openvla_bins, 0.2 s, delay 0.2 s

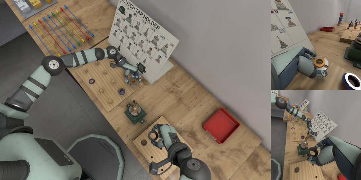R 65 161 557, -42 30 86, 9 -92 37, 17, tips 13 19 104, 13 60 106, 5 38 53, -8 37 47. L -9 -49 901, 12 92 38, -99 14 -2, 35, tips 13 -6 105, 12 -71 105, 6 -37 55, -8 -34 49. Base. Camera 847, -3 -38 -93

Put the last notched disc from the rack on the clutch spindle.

128 128 128 128 128 128 7 128 128 128 128 128 128 128 128 128 128 128 128 127 116 95 128 128 128 65 128 128 128 128 128 128 128 128 128 128 128 128 128 128 128
